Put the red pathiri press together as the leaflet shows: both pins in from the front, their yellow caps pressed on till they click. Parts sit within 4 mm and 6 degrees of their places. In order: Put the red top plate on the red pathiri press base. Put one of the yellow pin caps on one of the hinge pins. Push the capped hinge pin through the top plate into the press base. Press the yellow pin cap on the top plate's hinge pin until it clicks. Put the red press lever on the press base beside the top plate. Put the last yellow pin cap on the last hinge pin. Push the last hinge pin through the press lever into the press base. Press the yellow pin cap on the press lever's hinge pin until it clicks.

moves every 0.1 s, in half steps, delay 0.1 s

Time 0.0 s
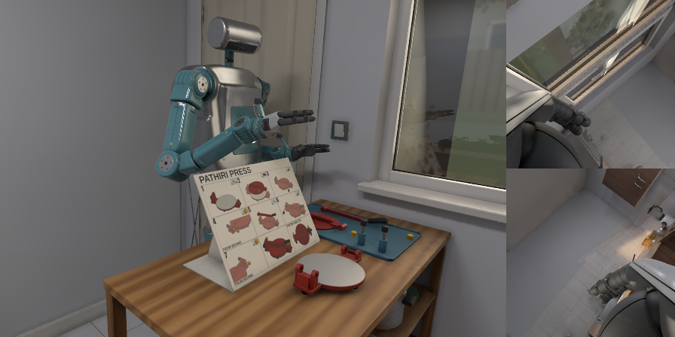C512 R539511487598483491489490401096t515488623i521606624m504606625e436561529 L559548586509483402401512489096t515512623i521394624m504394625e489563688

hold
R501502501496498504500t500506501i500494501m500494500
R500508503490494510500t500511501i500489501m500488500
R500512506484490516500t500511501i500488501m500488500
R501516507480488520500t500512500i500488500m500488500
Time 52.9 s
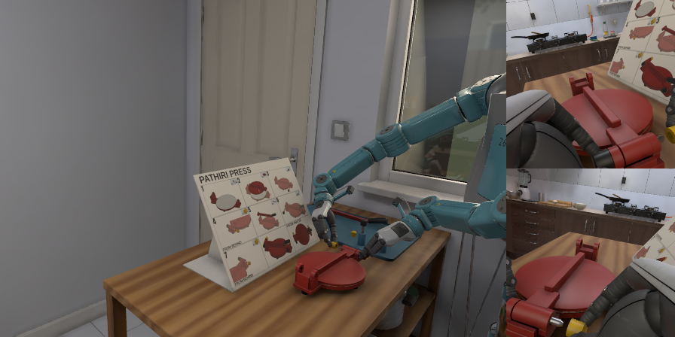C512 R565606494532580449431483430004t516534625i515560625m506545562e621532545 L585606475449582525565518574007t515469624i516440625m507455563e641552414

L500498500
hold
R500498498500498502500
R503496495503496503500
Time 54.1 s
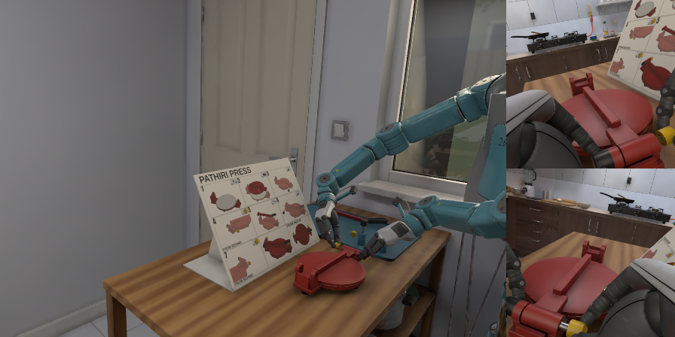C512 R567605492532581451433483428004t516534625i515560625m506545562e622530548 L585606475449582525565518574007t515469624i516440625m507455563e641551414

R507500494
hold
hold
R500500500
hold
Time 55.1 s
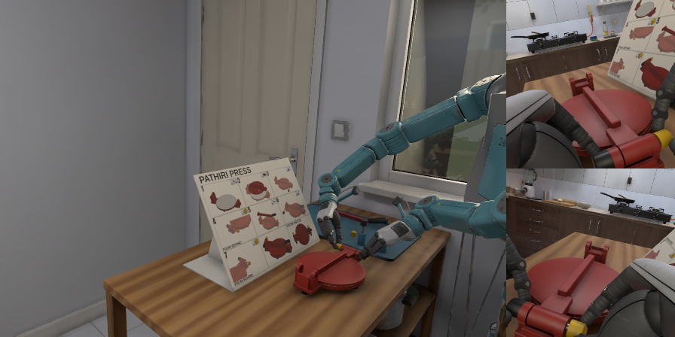C512 R568605491532581451433483428007t515532625i515562626m506545562e622530549 L585606475448582525565518574009t515471624i515438626m507455563e641551414

Rt501498500i500502500 Li500498500
Rt501496500i500503500m500500501
Rt500497500i500502500m500500502 Li500498500m500500502
Rm500499507 Li500498500m500502504
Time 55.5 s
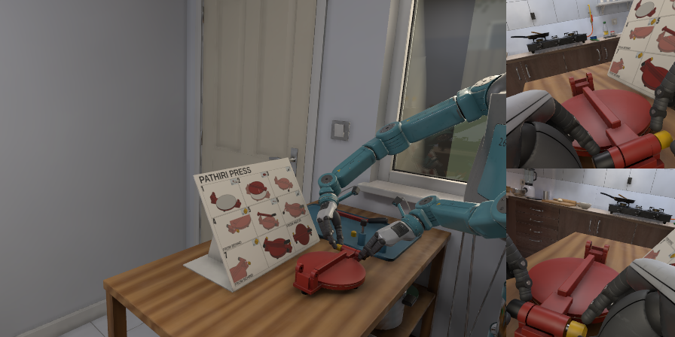C512 R568605491532581451433483428011t516529625i515564626m506545563e622530549 L585606475448582525565518574012t515472624i515436626m507455563e641551414

Rm500499504 Lm500501507
R497500503t499500500m500499507 L503500497m500500505
R489500507m500501504 L510500491m500500503
R483500508 L516502488m499500502e512512483
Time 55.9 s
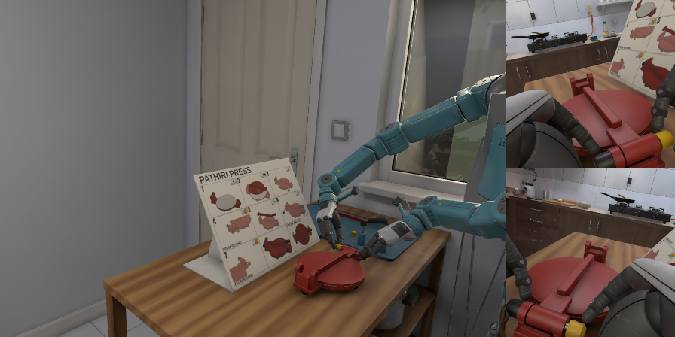C512 R568605491532581451433483428012t516528625i515566626m507544569e622530549 L585606475448582525565518574012t515472624i515434626m507456569e641552414

R484502510m500500502 L515502486m499500502e516516482
R488502509m500500502 L512500489m500500502e511512485
Lm500500502e504506493
Rm500500501 Lm500500502
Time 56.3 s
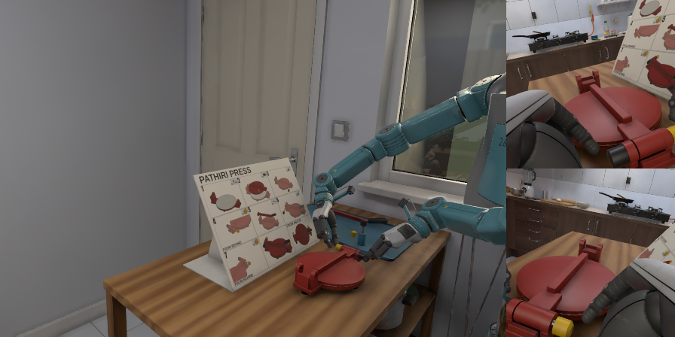C512 R565605493532581451433483428013t515528625i515566626m507544573e621531546 L588606472449582525565518574012t515472624i516434626m506456572e643554411

Rm500499501 Lm500500502
R500500500
Rt500507500i500494500 Lt500496500i500506500m500500501
hold
Rt500507499i500493499 Lt500496500i500506500
Rt500507499i501493499 Lt500496500i500506500
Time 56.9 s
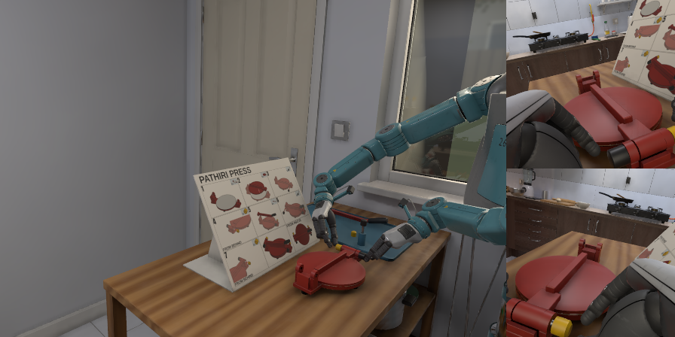C512 R565605493532581451433483428005t515532625i515562626m507543574e621531546 L588606472449582525565518574007t515470624i516438626m506457574e643554411

Ri501494500 Li500506500
Rt500504500 Lt500496500i501507500
Rt500504500i501496500 Lt500496500i501507499
Rt500504500i500496500 Lt500496500
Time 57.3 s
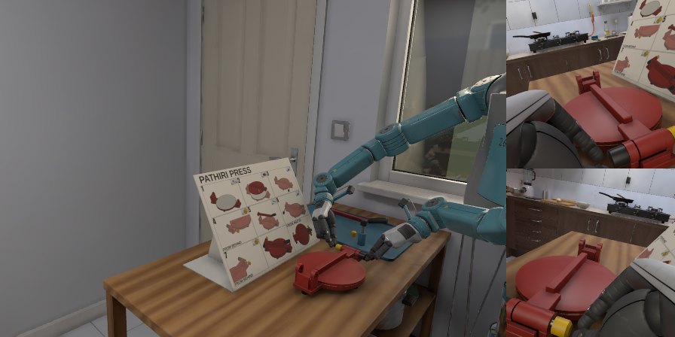C512 R565605493532581451433483428000t515539624i516555626m507543574e621531545 L588606472449582525565518574000t515466624i516444626m506457574e643554411

Rt500501499i500497499 Lt500496500
Rt500508497i501490497m500500499 Lt500496500
Rt501510497i502490497m500500497 Lt500495500
R504500499t501505499i501495499 L499500502t500496500
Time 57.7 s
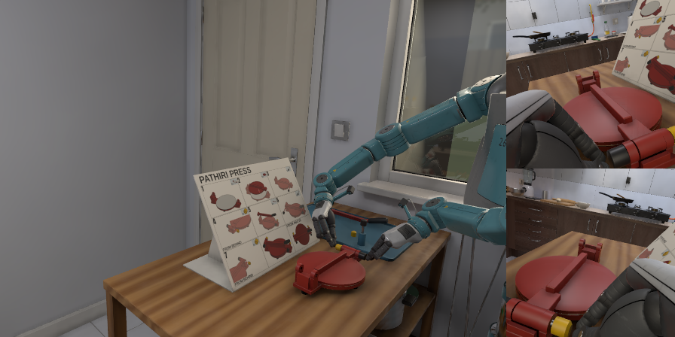C512 R565605493532581451433483428000t515540624i517552625m507543574e621531546 L588606472449582525565518574000t515462624i517449625m506457574e643554411

R507502496t501504499m500500497 L495500505t501496499i501505499m500500499
R509502494m500500497 L492500508t501496498m500500497
R510500491m500500497 L490500509
R512500489t501507498i501494498 L488498511t500493497i501508497m500500497
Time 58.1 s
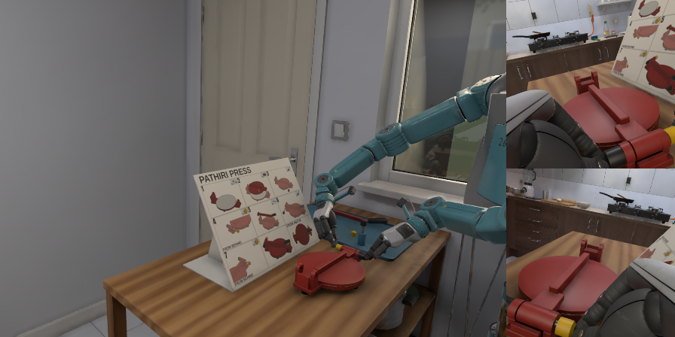C512 R566606492531581451433483428000t515540625i517551626m507544570e621531547 L587606473449582525565518574000t515460625i517449626m506456573e643554412

R511502487t501514495i502487495 L487498514t502485495i503515494m500500497e486486512
R513502486t503520493i504481492m500501498 L487498515t503480492i504521491m500500497e482484513
R513504486t502509498i501493498 L486496518m500500497e489486513
Rt502504500i500499500m500500501 Lm500500497
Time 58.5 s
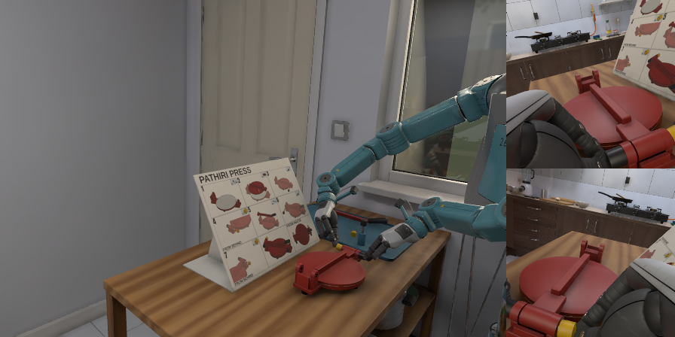C512 R567605492530582451432483429000t513541624i517549625m507544568e622530549 L587607473449583524564518575000t515459624i520451625m506456569e642553413

R512506489m500499504 L492496516t503491498i501506498m500500497
R508506492t503511497i502492497m500499505 L495496512t505479492i504520491
R503506495t503515495i502486495m500500501 L498498507m500499498e508508498
R500504498t502509497i501493497m500500498 L499498504m500499498e513510495
